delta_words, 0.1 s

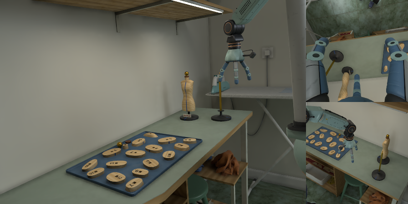R 400 146 1184, 0 100 0, -96 0 -27, 142, tips 0 -82 147, 71 41 147, -71 41 147. Base. Camera 419, -2 19 98, 100 9 0

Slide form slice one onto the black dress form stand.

R down 3
